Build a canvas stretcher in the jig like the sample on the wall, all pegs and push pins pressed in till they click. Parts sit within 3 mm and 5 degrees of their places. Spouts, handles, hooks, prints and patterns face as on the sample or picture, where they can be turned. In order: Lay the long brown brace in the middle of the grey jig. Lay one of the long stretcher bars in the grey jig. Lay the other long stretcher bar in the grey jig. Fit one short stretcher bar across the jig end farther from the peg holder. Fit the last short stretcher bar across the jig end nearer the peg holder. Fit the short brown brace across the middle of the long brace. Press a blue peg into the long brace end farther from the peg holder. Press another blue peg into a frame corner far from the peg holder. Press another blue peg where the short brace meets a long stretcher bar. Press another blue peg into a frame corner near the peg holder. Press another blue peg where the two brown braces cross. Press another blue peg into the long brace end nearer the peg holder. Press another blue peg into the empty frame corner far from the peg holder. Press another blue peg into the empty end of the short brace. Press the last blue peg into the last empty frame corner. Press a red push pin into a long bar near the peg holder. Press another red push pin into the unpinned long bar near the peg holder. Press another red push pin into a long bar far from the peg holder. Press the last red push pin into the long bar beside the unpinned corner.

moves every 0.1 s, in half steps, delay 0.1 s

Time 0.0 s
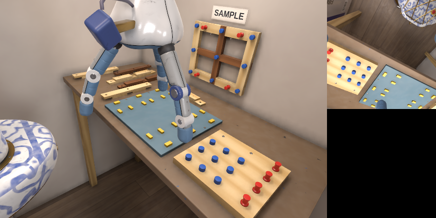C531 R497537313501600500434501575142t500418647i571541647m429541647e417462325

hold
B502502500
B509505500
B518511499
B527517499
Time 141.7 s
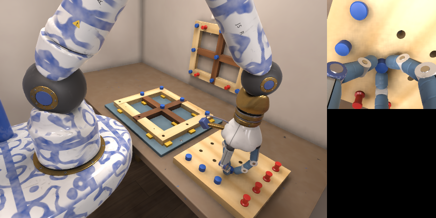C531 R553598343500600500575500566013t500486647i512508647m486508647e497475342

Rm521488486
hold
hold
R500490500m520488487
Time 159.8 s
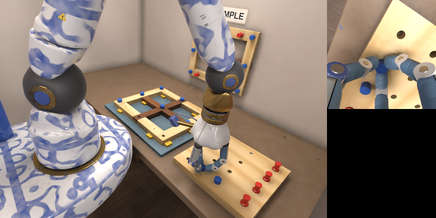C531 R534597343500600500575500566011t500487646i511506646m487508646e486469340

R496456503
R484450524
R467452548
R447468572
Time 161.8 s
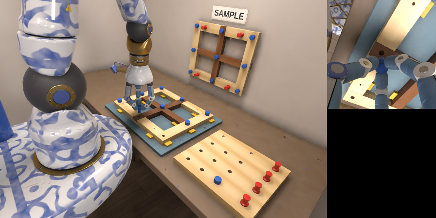C531 R486587400500600500575500566011t500487646i511506646m487508646e462462353

R498518500
R498522500
R498520500
R500516498
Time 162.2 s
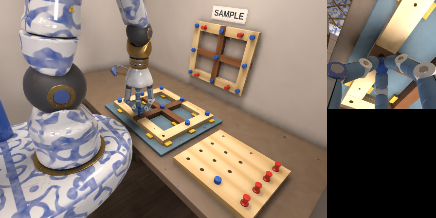C531 R486590400500600500575500566011t500487646i511506646m487508646e464463355

R500514498
R500508500
Ri478490486m520487487
R500504500
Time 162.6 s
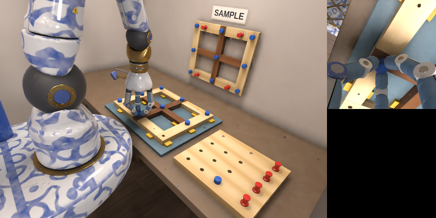C531 R485593400500600500575500566011t500487646i511506646m487508646e466464357

hold
R500504500t500519489i475487482m525485483
R500512500t500528481i465481469m535479470
R500520500t500530479i464480466m536478467
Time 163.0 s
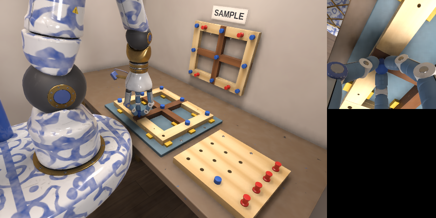C531 R485593400500600500575500566011t500487646i511507646m487508646e466464357

R500524500i464480466
R500526500m537478466
hold
R500518500
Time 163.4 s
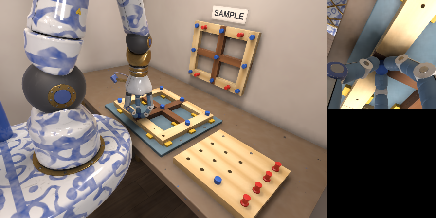C531 R485596400500600500575500566010t500488645i510506645m487507645e469465359

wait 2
R500512500t500516491i479488486m521488487
R500506500t500499500i499500500m501500500
R500502500i501500500m499500500
R500498500t500499500i501501500m499501500
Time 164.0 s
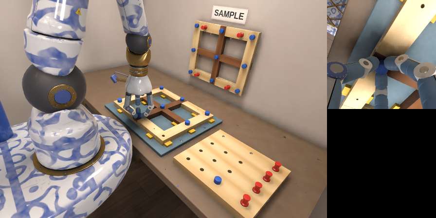C531 R485595400500600500575500566011t500487646i511507646m486508646e469465359

R500496500t500499500i501501500m499501500
R502496500t500498500i501501500m499501500
R502496500t500491500i508505500m493504500
Rt500490500i509505500m492504500
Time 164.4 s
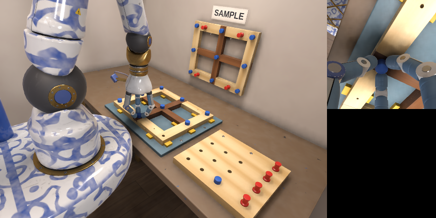C531 R485595400500600500575500566017t500485646i513508646m484509646e468465358

Rm495503500
hold
R502496498
R512476489
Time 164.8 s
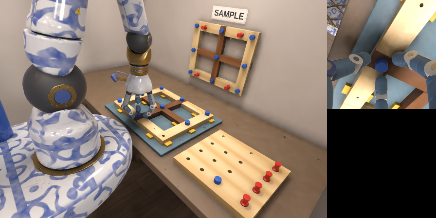C531 R486595400500600500575500566034t500475646i522513646m478513646e468464358

R526456476t500499501
R548464455
R567486437
R577500427
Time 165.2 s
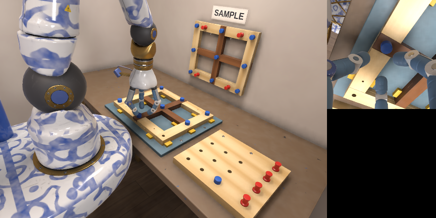C531 R491588395500600501575499566035t500474647i522513646m478513646e463462352

R576500425
R574500423
R574500421
R571500420
